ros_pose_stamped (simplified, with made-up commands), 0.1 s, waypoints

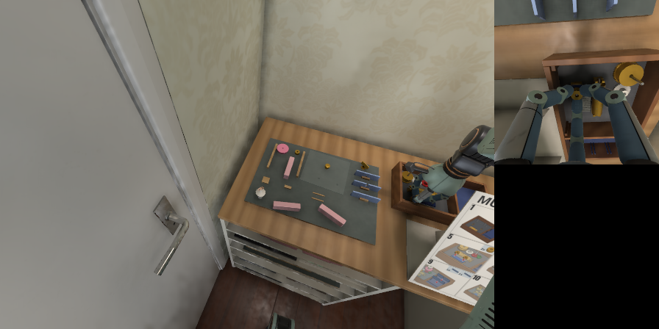R 540 -157 55, 0 0 -100, 84 -54 0, 13, tips 0 -14 147, 13 7 146, -12 8 146. Base. Camera 40 236 699, 54 20 -82, 36 -93 0
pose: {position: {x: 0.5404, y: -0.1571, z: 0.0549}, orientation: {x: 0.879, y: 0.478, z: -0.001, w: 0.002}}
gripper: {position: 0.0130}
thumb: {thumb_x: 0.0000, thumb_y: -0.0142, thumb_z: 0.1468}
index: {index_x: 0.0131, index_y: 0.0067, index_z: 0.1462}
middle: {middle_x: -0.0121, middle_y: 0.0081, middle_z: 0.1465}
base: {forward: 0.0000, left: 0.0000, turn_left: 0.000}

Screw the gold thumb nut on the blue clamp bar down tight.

pose: {position: {x: 0.5408, y: -0.1570, z: 0.0560}, orientation: {x: 0.989, y: 0.148, z: -0.002, w: 0.001}}
gripper: {position: 0.0001}
thumb: {thumb_x: 0.0000, thumb_y: -0.0051, thumb_z: 0.1422}
index: {index_x: 0.0016, index_y: 0.0018, index_z: 0.1408}
middle: {middle_x: -0.0016, middle_y: 0.0002, middle_z: 0.1400}
base: {forward: -0.0002, left: 0.0002, turn_left: 0.000}
